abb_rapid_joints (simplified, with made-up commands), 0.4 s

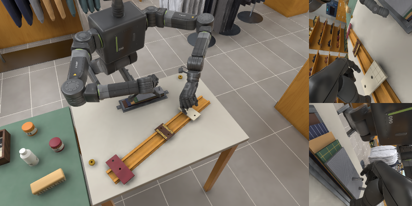R joints 94 38 -87 101 131 -72 -121, 412 -27 48, 15 54 -83, -96 27 0, 46, tips 14 5 124, 15 88 126, 6 43 74, -10 40 64, -21 39 59. L joints 105 31 -101 90 84 -35 -33, 624 31 47, 53 4 -85, -7 100 0, 45, tips 15 -6 125, 15 -87 125, 7 -44 74, -10 -40 66, -21 -39 59. Torso joints 175. Base. Camera 1026 -527 872, -50 40 -76, 63 78 0
T_ROB_R: MoveAbsJ [94.0,38.0,-86.7,101.0,131.1,-71.7,-121.1], v10, fine, tool0;
T_ROB_R: g_MoveTo 45.5;
T_ROB_R: Set_thumb [14.5,5.1,124.3];
T_ROB_R: Set_index [14.8,87.9,125.6];
T_ROB_R: Set_middle [6.1,43.4,73.6];
T_ROB_R: Set_ring [-10.0,40.2,64.1];
T_ROB_R: Set_little [-21.3,39.0,59.0];
T_ROB_L: MoveAbsJ [104.9,30.8,-101.1,90.1,84.4,-34.7,-32.9], v10, fine, tool0;
T_ROB_L: g_MoveTo 44.7;
T_ROB_L: Set_thumb [14.6,-5.8,124.5];
T_ROB_L: Set_index [15.0,-87.3,125.3];
T_ROB_L: Set_middle [6.6,-43.6,74.0];
T_ROB_L: Set_ring [-9.6,-39.9,65.7];
T_ROB_L: Set_little [-21.1,-38.6,59.3];
Set_torso [175.0];
Set_base [0.0,0.0,0.0];

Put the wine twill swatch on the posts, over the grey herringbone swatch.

T_ROB_R: MoveAbsJ [98.9,41.6,-84.7,101.2,134.9,-74.0,-117.2], v150, fine, tool0;
T_ROB_R: g_MoveTo 46.1;
T_ROB_R: Set_thumb [14.4,5.8,124.3];
T_ROB_R: Set_index [14.8,88.1,125.6];
T_ROB_R: Set_middle [6.1,43.5,74.4];
T_ROB_R: Set_ring [-10.0,40.2,66.1];
T_ROB_R: Set_little [-20.9,39.0,59.4];
T_ROB_L: MoveAbsJ [104.7,30.7,-101.1,89.9,84.4,-34.6,-33.0], v10, fine, tool0;
T_ROB_L: g_MoveTo 44.4;
T_ROB_L: Set_thumb [14.6,-6.1,124.5];
T_ROB_L: Set_middle [6.6,-43.6,74.1];
T_ROB_L: Set_little [-20.9,-38.6,59.3];
Set_torso [176.2];
Set_base [-0.1,0.0,0.0];
